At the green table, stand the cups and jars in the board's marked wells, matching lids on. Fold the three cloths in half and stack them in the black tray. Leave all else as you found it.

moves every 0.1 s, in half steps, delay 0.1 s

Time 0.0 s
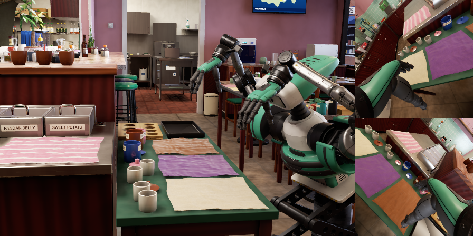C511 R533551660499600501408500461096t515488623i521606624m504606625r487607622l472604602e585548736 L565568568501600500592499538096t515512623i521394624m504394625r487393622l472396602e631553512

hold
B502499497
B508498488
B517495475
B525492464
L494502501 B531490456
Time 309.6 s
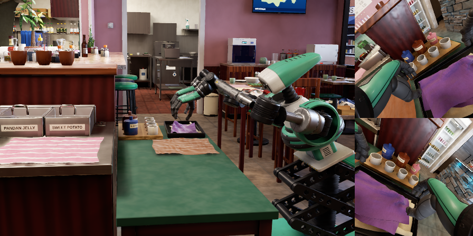C511 R509588760483598491402483496039t516519624i521574625m504573625r488574621l472577610e586581830 L510590712482598508598517504040t515480624i521426625m504426625r487426621l472424609e589568640

R501504502499500504500 L506504501500498502500
R500514508500498508500 L515516506500496508500e504500491
R499524512500496510500 L525526508499494512500e508500483
R501524513499494512500 L527528508499494512500e505504487
R501526513499494512500 L527528508499494512500
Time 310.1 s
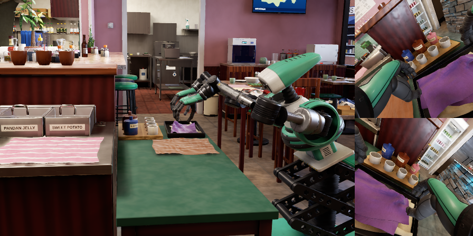C511 R508591761479597491403478494039t516519624i521574625m504573625r488574621l472577610e589583832 L512593713478597507597522506040t515480624i521426625m504426625r487426621l472424609e590568638

R501524513499494512500 L527528508499494512500
R501528515499494512500 L529528509499494512500
R501526513499492512500 L527528508499492512500
R502524511498494510500 L521526509498494510500
R501518504 L511520505
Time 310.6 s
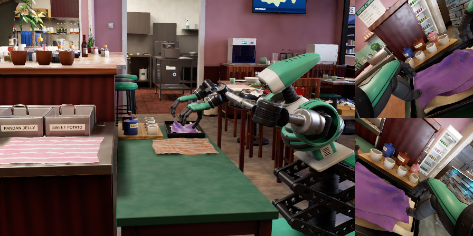C511 R508598765469594489406468489039t516519624i521574625m504573625r488574621l472577610e596587838 L518600715467594505594532511040t515480624i521426625m504426625r487426621l472424609e590571636

R501514502 L504516501
R500514498 L500514498
R500514500 L500514500
R500514500 L500514500
R502510500 L500512500
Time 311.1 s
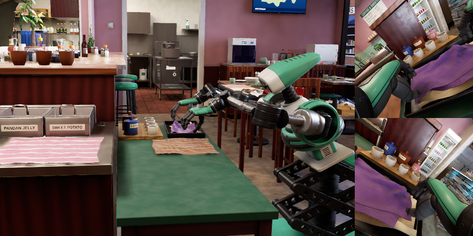C511 R508602765467594488407466488039t516519624i521574625m504573625r488574621l472577610e598588840 L520604716465594504593535512040t515480624i521426625m504426625r487426621l472424609e590572636

R505506497 L499504498
R507500496 L495500495
R507500496 L493500494
R505498495 L493500494t500501500
R505498495 L495500497
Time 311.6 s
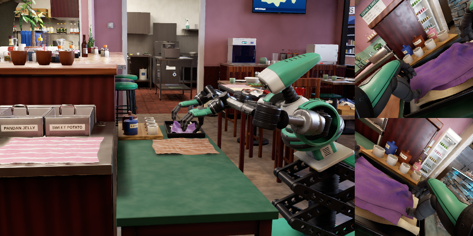C511 R509604764467594488407466488039t516519624i521574625m504573625r488574621l472577610e598589840 L519606715465594504593534512039t515480624i521426625m504426625r487426621l472424609e590573636

R505498495 L495500497
R507498496 L495500495e502494499
R507500496 L495500495
R507500496 L493500494t499501500
R505500495
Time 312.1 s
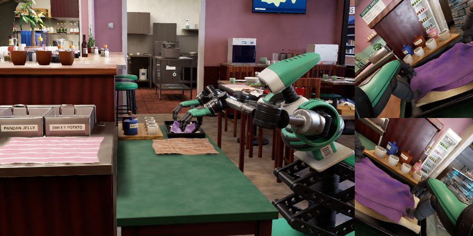C511 R510603763467594488407466488039t516519624i521574625m504573625r488574621l472577610e598589840 L518605714465594504593534512039t515480624i521426625m504426625r487426621l472424609e590573635

L499500498
hold
hold
hold
R500486502488496499500 L500500500
R501474502480492497500
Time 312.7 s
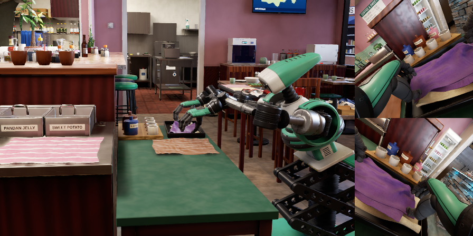C511 R511603763467594488407466488039t516519624i521574625m504573625r488574621l472577610e598589840 L517606713465594504593534512040t515480624i521426625m504426625r487426621l472424609e590573635

R509476498482494498500
R519488488
R525498481e503492503
R525498481
R522498483
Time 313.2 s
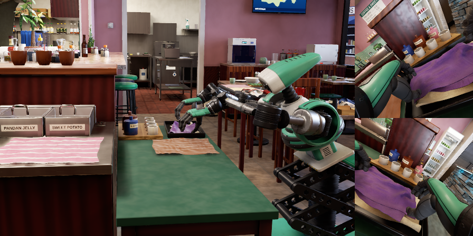C511 R514600760469592477407466488039t516519624i521574625m504574625r488574621l472577610e601588842 L517606713465594504593534512040t515480624i521426625m504426625r487426621l472424609e590573635

R522498483
R515504487
R507512496
R500518500
R500518500
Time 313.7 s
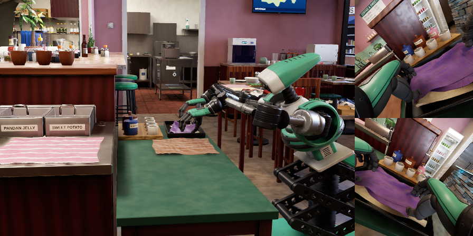C511 R518601757469592477407466488039t516519624i521574625m504574625r488574621l472577610e601588842 L517606713465594504593534512039t515480624i521426625m504426625r487426621l472424609e590573635

R500516500
R502516500 Lt500501501
R499510504 L500500498
R499504506 L501500496
R498502508t499499500
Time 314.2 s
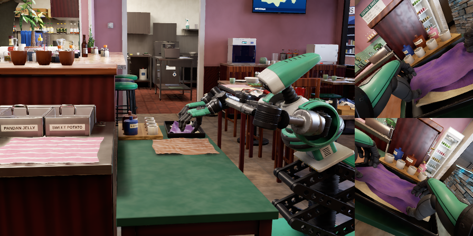C511 R518604757469592477407465488038t516520624i521574625m504574625r488574621l472577610e602589842 L517605713465594504593534512039t515480625i521426625m504426625r487426621l472424609e590573635

R499502506 L499502496
R499502506t498498500 L499502494t499502500
R498502508
R498500508t497497500 L501502494t498502499
R498500508 L501500496
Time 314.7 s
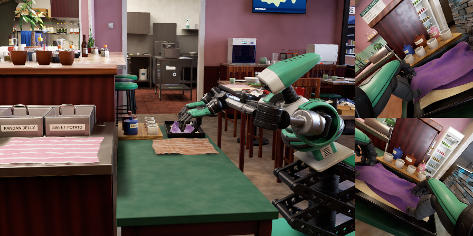C511 R518605759469592477407466488037t517521624i521574625m504574625r488574621l472577610e603589843 L517605712465594504593534512039t516480625i521426625m504426625r487426621l472424609e590573634

R499500506 L501500496
R501502506t497497501 L499500496t498502500
Rt497497501
Rt496497501
R500502502
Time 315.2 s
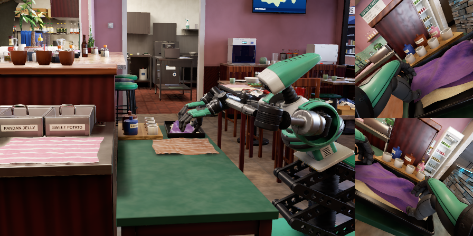C511 R518605760469592477407466488038t516521624i521574625m504574625r488574621l472577610e604589844 L517606711465594504593534512040t514481624i521426625m504426625r487426621l472424609e591574633

Rt496496500
hold
Rt496495500 Lt500500501
hold
Lt500499500
L500500502
Rt497495500
hold
R500502500 L500500500
Lt501500500
L500496500
Rt498495500 L500492500
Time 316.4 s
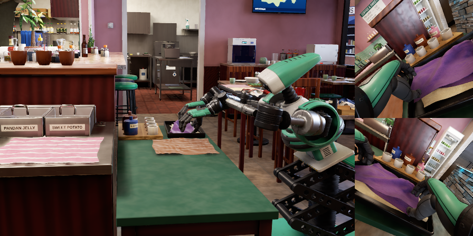C511 R518604761469592477407466488039t514520624i521574625m504574625r488574621l472577610e604589844 L517606711465594504593534512039t515480624i521426625m504426625r487426621l472424609e591574633

L500486500
L502484500
L507486497
L518494492
Rt499496500 L519502490e512492484
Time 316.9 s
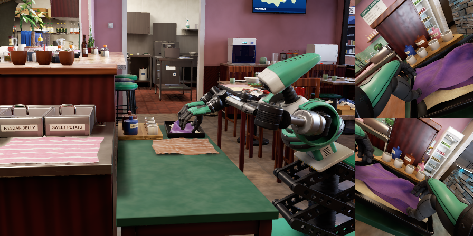C511 R518604761469592477407466488040t514519624i521574625m504574625r488574621l472577610e604589844 L518603711465594504593534512039t515480624i521426625m504426625r487426621l472424609e591573633

L512508494e506498491
L504512499e500504498
L502516500e498508500
Rt499497501 L498512500
L494506499
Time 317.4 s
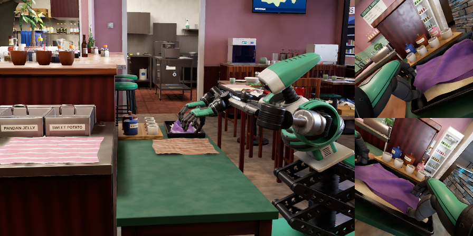C511 R518604761469592477407466488040t514518624i521574625m504574625r488574621l472577610e604589844 L520605710465594504593535512039t515480624i521426625m504426625r487426621l472424609e592573631

Rt500498501 L494502499
L492500498
L494500501
L492500500
L494500499
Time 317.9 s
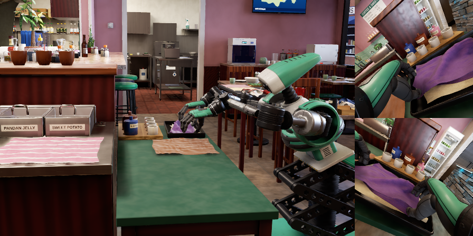C511 R518604761469592477407466488040t515519625i521574625m504574625r488574621l472577610e604589844 L519606709465594504593534512039t515480624i521426625m504426625r487426621l472424609e592573631

Rt500498500 L492500498
L492500498
L492500498
L494498499
L494498499
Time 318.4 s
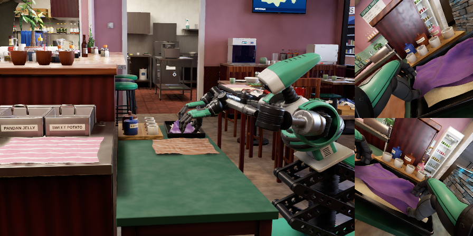C511 R518604761469592477407466488040t515519624i521574625m504574625r488574621l472577610e604589844 L517606709465594504593534512039t515480624i521426625m504426625r487426621l472424609e592574632

L494500499
L492500498
Rt500499500 L492500498
L492500498
hold
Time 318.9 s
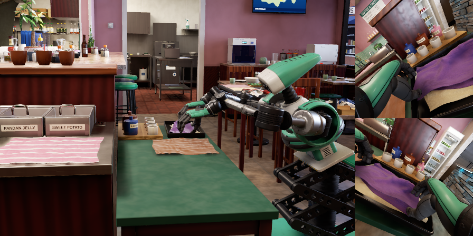C511 R518604761469592477407466488039t515519624i521574625m504574625r488574621l472577610e604589844 L515606709465594504593534512039t515480624i521426625m504426625r487426621l472424609e592574632

L498500500
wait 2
Rt501499501 L496500499
L494500499
L494500499
Rt500498500 L494500499
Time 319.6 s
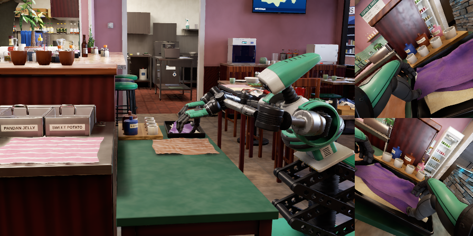C511 R518604761469592477407466488039t515520625i521574625m504574625r488574621l472577610e604589844 L514606709465594504593534512039t515480624i521426625m504426625r487426621l472424609e591574632

L492500498t499500500
L492500498
L494500499
R500500498 L494498499
R500494498 L496494499
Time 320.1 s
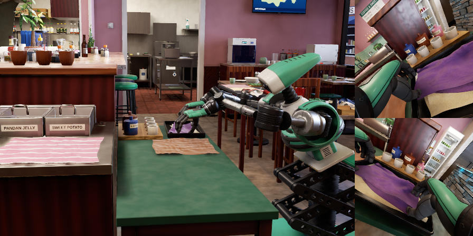C511 R518604761469592477407466488039t516520624i521574625m504574625r488574621l472577610e604589844 L512606708465594504593534512039t515480624i521426625m504426625r487426621l472424609e591574632

R500488498 L498490500
R500482500t499498500 L500486498
R500480500t499500500 L502484499
R500480500t500501500 L502484500e501488502
R499480498 L500484500500500498500e501488502
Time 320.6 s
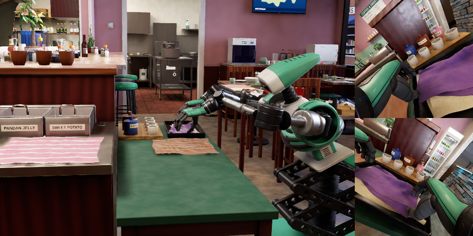C511 R518602761469592477407466488041t515518625i521574625m504574625r488574621l472577610e603588843 L512604708465594504593534512039t515480624i521426625m504426625r487426621l472424609e591574633

R488470499504500493500 L496474499502500492500e501484506
R477460501507500485500 L493462496502500484500
R471454500511502480500 L489452493503500480500
R469456501511502480500 L489452493503500478500
R469456499511502480500 L489452495503500480500
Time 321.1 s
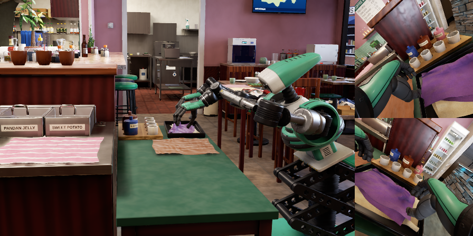C511 R514594761477595481404474487040t515519625i521574625m504574625r488574621l472577610e596585839 L511596707474596505596526513039t515480624i521426625m504426625r487426621l472424609e591569635

R469454501510502482500 L491452496503500480500
R471454500510500482500 L491452496503500480500
R473458500510500482500 L491456494503500480500
R482472500 L496470499
R492488500503502497500 L498488500501500496500
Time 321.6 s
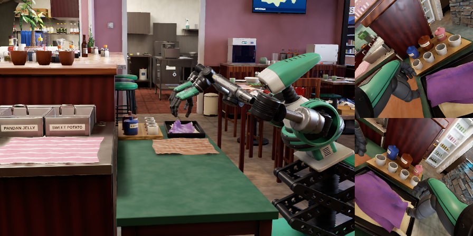C511 R508583761494599490401493487039t515519625i521574625m504574625r488574621l472577610e584578826 L509584706492599507599507513039t515480624i521426625m504426625r487426621l472424609e589564642

Re502490500 L500498500500500500500
hold
R502498500
hold
hold
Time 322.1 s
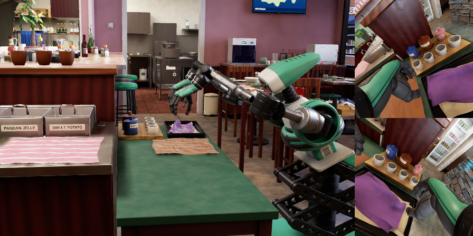C511 R507581761495600492401494488039t515519625i521574625m504574625r488574621l472577610e583576825 L509583706494600507599505513039t515480624i521426625m504426625r487426621l472424609e589564643

hold
hold
R500502498
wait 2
R502498500
hold
R503502480t500495500i500505500m500506500r500506500l500505499 L504502482t500506500i500494500m500494500r500494500l500494500e508498483
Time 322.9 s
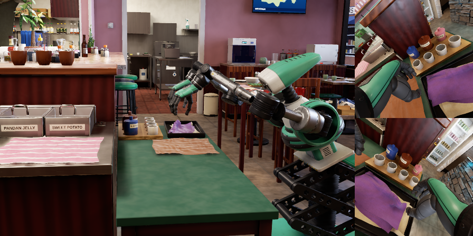C511 R507582761495600492401494488039t515519625i521574625m504574625r488574621l472577610e583576825 L508583706494600507599505513039t515480624i521426625m504426625r487426621l472424609e589564643

R500510445t500489500i500511500m500512500r500511500l500511500 L505510452t500512500i500489500m500488500r500488500l500488500e518504459
R502516412500500498500t500484500i500516500m500516500r500515500l501511500 L505516423500500498500t500516500i500484500m500484500r500484500l501487499
R500518402t500486500i500514500m500514500r500514500l501509499 L506520413t501514500i500487500m500486500r500486500l501490498
R502518402l500507498 L507518415i500492500r500492500
R502518404500500500500 L509518418l500497499
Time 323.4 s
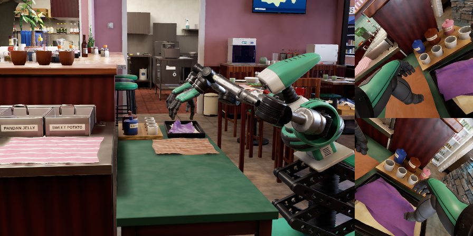C511 R507585744496600492401495488072t515503625i521591626m504591625r488591622l473590609e578576817 L510587691494600508599505513072t515497625i521409625m504409625r487408622l473409608e593566634

R504518404e472492436 L509518416e535516446
R504518404e475488433 L507520415499500498500
R502516404500500500500l500502499 L507518415l500499500
R502518404 L507518417
R502520404 L507518415l500499500
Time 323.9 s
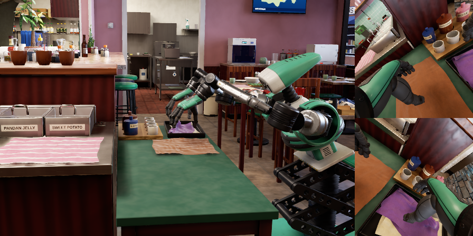C511 R507590720497600492401496487076t515501625i521592625m504593625r488593622l473592608e571574800 L512591670495600507599504513077t515499624i521408625m504407625r487407622l473406608e601571620

R502518404500500500500 L507518415
R503520415 L507520424
R503522433500500498500e497496444 L506526440499500498500
R501526449 L503530453e523510481
R500526455500500500500 L502530457e522508483
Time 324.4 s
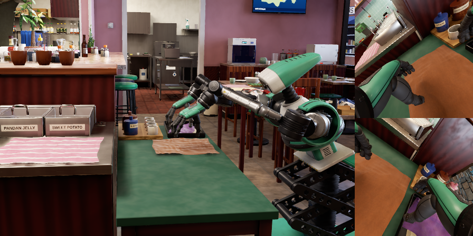C511 R508595699498600493401497487076t515501625i521592625m504593625r488593622l473592608e568574782 L513597652496600507599503512077t515499624i521408625m504407625r487407622l473406607e610576612

R503528453 L504528456
R503524453502500500500 L504528454
R503528462 L505532462
R500530473 L502532474
R501526488 L501524488
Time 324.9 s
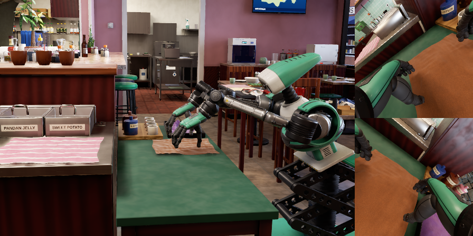C511 R508602688498600494401498487076t515501625i521592625m504593625r488593622l473592608e568576771 L514605641496600507599503513077t515499624i521408625m504407625r487407622l473406607e615579608

L501512496
hold
hold
hold
R500512500t500502500i500497500m500497500r500497500l500496501 L500510502t500497500i500504500m500503500r500503500l500503501
R500522500t500504500i500495500m500495500r500495500l500494501 L497520503t500495500i500506500m500505500r500505500l500505502
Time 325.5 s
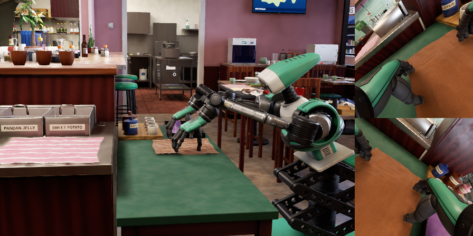C511 R508605687498600494401497487076t515501625i521592625m504593625r488593622l473592608e568577770 L514608640496600506599503513077t515499624i521408625m504407625r487407622l473406607e616580607

R500520500r500495500l499495501 L497518503i500506500r500505500l500505501
Rt500504500i500495500m500495500r500495500l499500499 Lt500494500i500506500m500505500r500505500l500504500
Rt500504500i500495500m500495500r500495500l499503498 Li500506500m500505500r500505500l500503500
Ri500495500r500495500 Lt501494500i500506500m500505500r500505500l500505500
Rt500504500i500495500m500495500r500495500l499508498 Lt501493500i500505500m500505500r500505500l500505500
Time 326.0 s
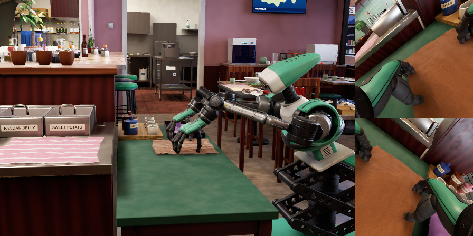C511 R508608687498600494401497487067t515504625i521585625m504589625r488586622l473582611e567579771 L514609641496600506599503513067t514498624i521416625m504414625r487414622l473414609e616581607

Rt500504500i500495500r500495500 Li500505501m500505500r500505500
Rt500504500i500495500m500495500r500495500 L498508500500500500500t501497501i500505500m500505500r500505500l500504500
Rt500505500i500495500r500495500 Li500505500m500505500r500505500l500505500
Ri500495500m500495500r500495500 Li500506500m500505500r500505500
Rt500505500i500495500r500495500 L500508500t501498500i500505500m500505500r500505500l500504500
